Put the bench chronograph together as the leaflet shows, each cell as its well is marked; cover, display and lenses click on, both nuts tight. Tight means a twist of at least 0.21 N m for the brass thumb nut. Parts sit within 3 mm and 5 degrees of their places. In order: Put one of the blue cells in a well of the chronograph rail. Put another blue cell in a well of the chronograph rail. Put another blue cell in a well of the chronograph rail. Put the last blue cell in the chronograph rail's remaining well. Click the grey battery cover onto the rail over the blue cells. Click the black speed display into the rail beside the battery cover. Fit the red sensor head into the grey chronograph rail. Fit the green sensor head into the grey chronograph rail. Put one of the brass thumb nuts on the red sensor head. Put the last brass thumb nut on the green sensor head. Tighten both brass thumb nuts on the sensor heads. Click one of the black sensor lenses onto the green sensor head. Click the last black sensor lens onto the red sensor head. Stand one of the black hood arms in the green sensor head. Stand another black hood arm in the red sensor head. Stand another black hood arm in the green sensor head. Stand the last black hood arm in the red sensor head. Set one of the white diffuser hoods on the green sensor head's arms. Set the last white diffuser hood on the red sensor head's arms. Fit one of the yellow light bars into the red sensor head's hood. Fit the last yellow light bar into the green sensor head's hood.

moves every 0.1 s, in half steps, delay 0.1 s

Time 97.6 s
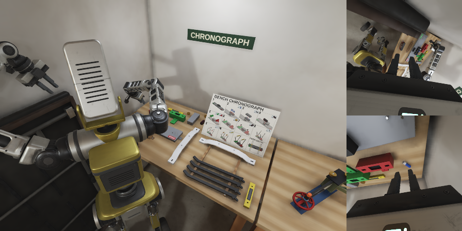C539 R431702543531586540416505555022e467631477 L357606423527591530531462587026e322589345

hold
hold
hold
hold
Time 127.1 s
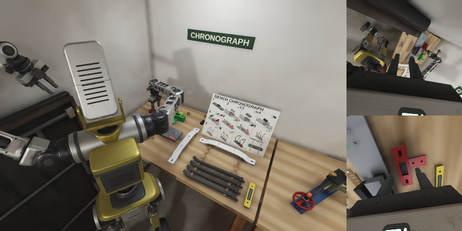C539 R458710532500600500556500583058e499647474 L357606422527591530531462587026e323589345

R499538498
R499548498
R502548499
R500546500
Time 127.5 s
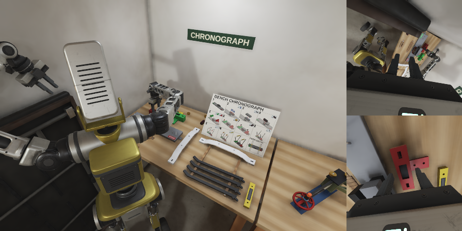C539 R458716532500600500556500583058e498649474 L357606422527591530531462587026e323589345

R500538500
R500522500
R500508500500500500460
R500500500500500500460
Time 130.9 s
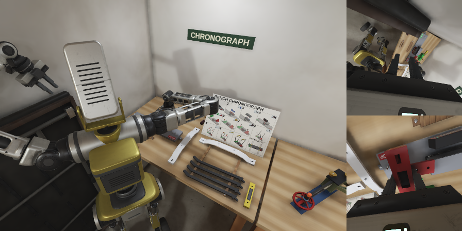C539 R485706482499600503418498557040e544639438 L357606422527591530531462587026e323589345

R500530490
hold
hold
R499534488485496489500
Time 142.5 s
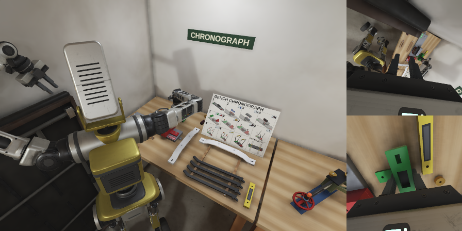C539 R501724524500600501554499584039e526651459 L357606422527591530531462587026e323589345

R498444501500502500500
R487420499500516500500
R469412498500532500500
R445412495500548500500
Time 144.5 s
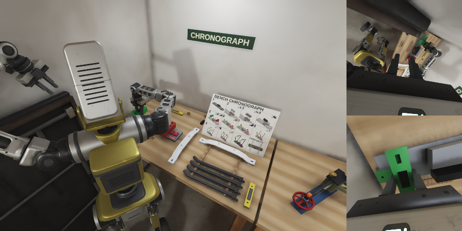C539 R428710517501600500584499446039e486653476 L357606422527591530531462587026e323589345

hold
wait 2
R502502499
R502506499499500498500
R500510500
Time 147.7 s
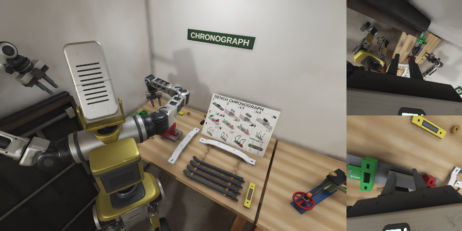C539 R465695520516599499599484506042e509644471 L357606422527591530531462587026e323589345

R623494511485444486500
R623500511486446488500
R624504512485446486500
R623508511482446486500
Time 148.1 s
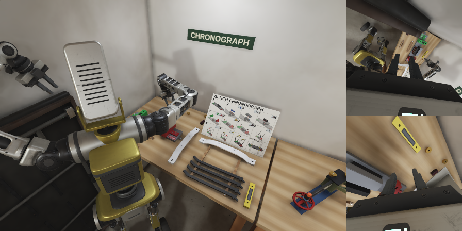C539 R492694523526596498586477547042e520642465 L357606422527591530531462587026e323589345

R623514511481446487500
R621520512481446487500
R619526511479446488500
R617534510476448487500
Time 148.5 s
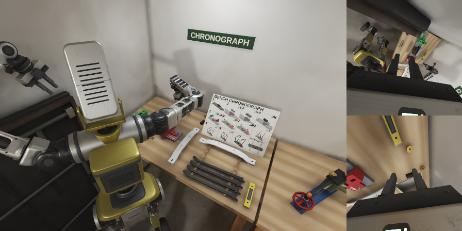C539 R519697525537593498558479579042e527642459 L357606422527591530531462587026e323589345

R612544509476448487500
R603554510476450487500
R585558508477456489500
R556552507484466492500
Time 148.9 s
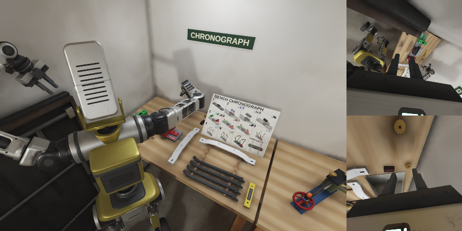C539 R544706527546589497522492597042e528644458 L357606422527591530531462587026e323589345

R530534504491478494500
R511514502
hold
R498500501500500500500
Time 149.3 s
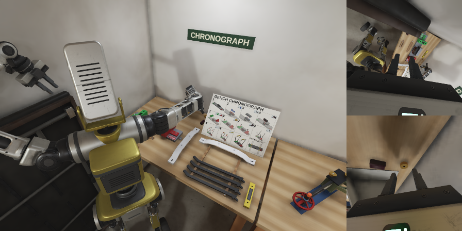C539 R553714528550586498505499600042e526647459 L357606422527591530531462587026e323589345

hold
hold
R507516500
R516532498
R523542498
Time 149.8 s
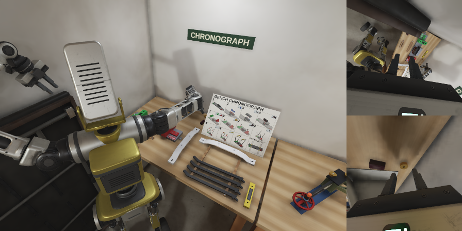C539 R553715528550586498505499600042e526648459 L357606422527591530531462587026e323589345

R523542498
R520540498
R519532499
R510518500
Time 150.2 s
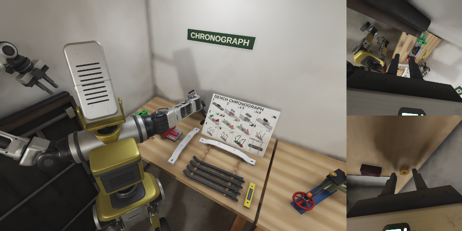C539 R558724527550586498505500600042e523652461 L357606422527591530531462587026e323589345

R503506500500500500479
hold
hold
hold
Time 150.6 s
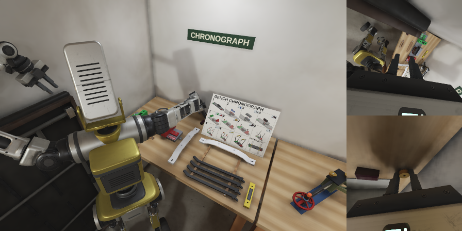C539 R559726527550587498505500600026e522654462 L357606422527591530531462587026e323589345

hold
R500500500500500500493
hold
R500500500500500500504
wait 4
R500472500
R495446496500502500500
R474442474501516504500
R447454449503532508500
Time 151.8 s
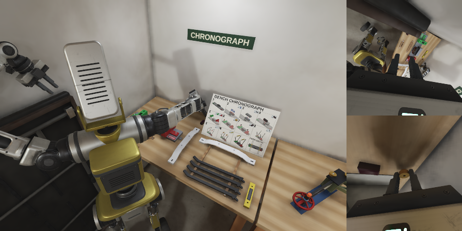C539 R559721527550586498506499600026e524650460 L357606422527591530531462587026e323589345

R426468430503546508500e538468468
R411478416501554509500
R405486411500556507500
R405488411499558506500
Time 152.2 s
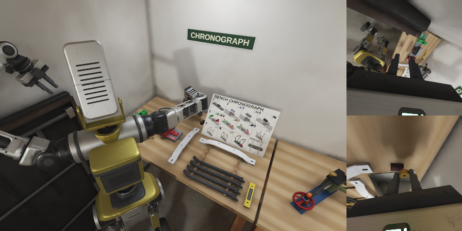C539 R544713513542589486535498594026e533644453 L357606422527591530531462587026e323589345

R405490411498558504500
R403492409495558503500
R403494409494558502500
R405496411492558499500
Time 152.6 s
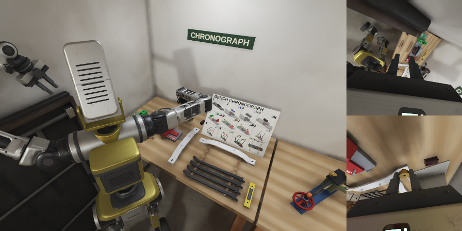C539 R523710494531590470570500571026e537642448 L357606422527591530531462587026e323589345

R406498412490556497500
R412500421491552494500
R435508440492538496500
R459516463494524499500
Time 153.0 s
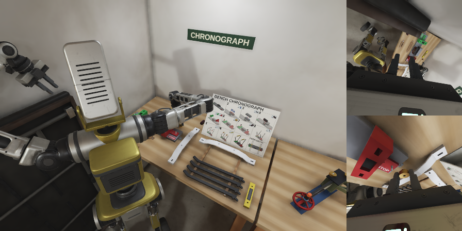C539 R504710476518588456593500538026e538642447 L357606422527591530531462587026e323589345

R480514482497512500500
hold
hold
hold
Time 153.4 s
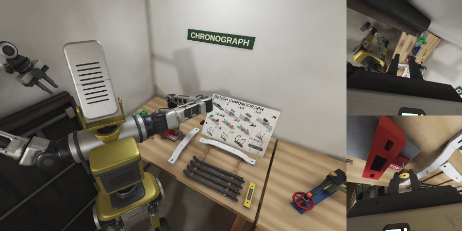C539 R498712471514587452596500527026e538643447 L357606422527591530531462587026e323589345

R500504503
R500510503
R500512500
R500512497
R500520497
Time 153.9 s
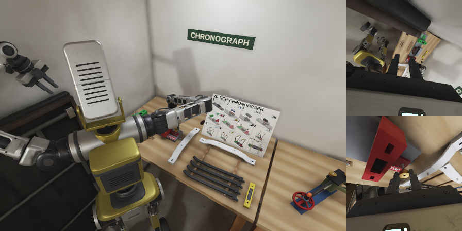C539 R498714471514587452596500527026e537643448 L357606422527591530531462587026e323589345

R500528500
R500520500
R500508500
hold
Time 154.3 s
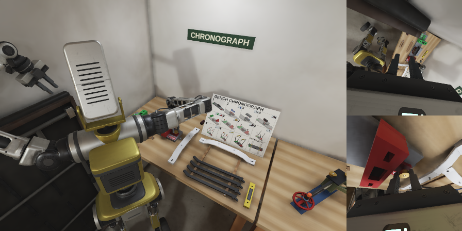C539 R498718471514587452596500527026e537645449 L357606422527591530531462587026e323589345

hold
R500502500500500500510
R500502500500500500509
R500498500
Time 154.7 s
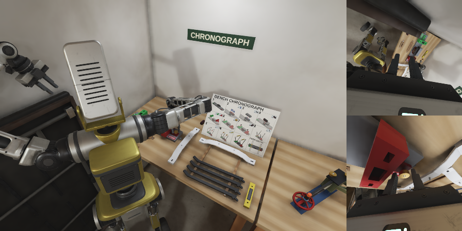C539 R498718471514587452596500527036e537645449 L357606422527591530531462587026e323589345

R500474503
R500450510501500502500
R508444529509498506500
R522450551520496510507
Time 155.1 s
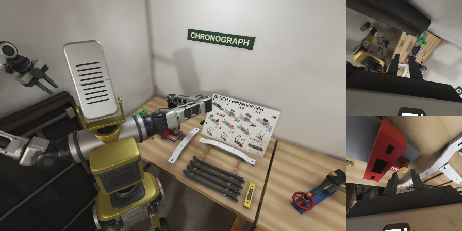C539 R498711473513587453596500528035e537643448 L357606422527591530531462587026e323589345

R538460578534494517500
R552472601548494522500
R558484613553492523500
R559494617552490522500
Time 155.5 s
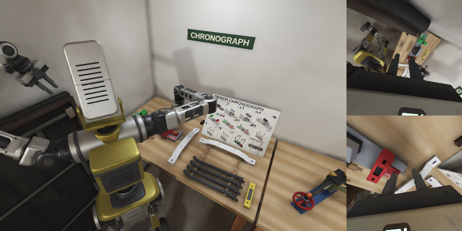C539 R507703491502598480594505532042e542639442 L357606422527591530531462587026e323589345

R559508617552490522500
R557520614554492521500
R553534609554492518500
R549542600552492517500
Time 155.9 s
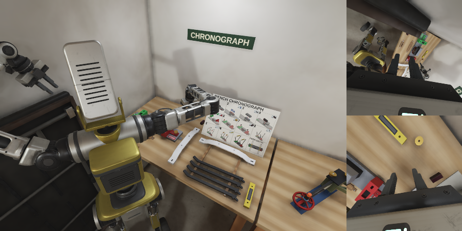C539 R520706516486597518591505541042e544638437 L357606422527591530531462587026e323589345

R538542578544494513500
R528534554532496507500
R514522527517498503500
hold
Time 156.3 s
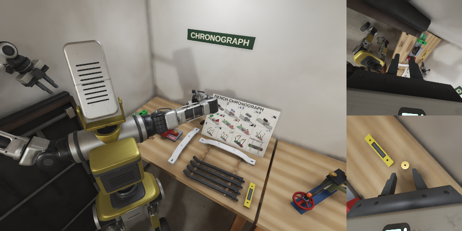C539 R527713531477587543589500546042e543639440 L357606422527591530531462587026e323589345

hold
hold
hold
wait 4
R496516508
